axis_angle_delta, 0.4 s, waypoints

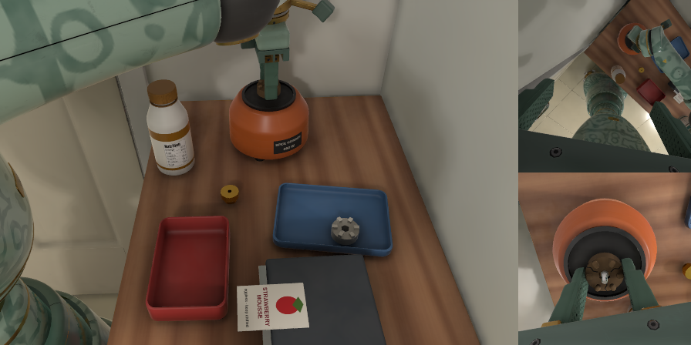R 564 3 921, 1 0 -100, -41 -91 0, 39. L 484 134 1420, 7 0 -100, 0 -100 0, 110. Camera 205 -538 1339, 38 61 -69, 84 -54 -1

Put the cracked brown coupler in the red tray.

right position: 0.0 0.0 2.7; gripper: 3.7
left position: 0.0 0.0 0.0
